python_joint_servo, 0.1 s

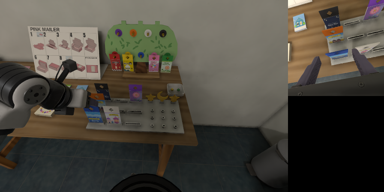R joints -110 82 51 136 82 90 156, 544 220 920, 58 -2 -82, -3 -100 0, 69. Torso joints 446. Base. Camera 252 2 1242, 72 2 -69, 3 -100 0
arm.servo_j([-1.918, 1.435, 0.891, 2.377, 1.423, 1.575, 2.716])
arm.gripper.move(0.069)
torso.move(0.446)
base.move(0.000, 0.000, 0.000)

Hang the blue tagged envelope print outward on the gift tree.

arm.servo_j([-1.910, 1.425, 0.937, 2.389, 1.473, 1.564, 2.704])
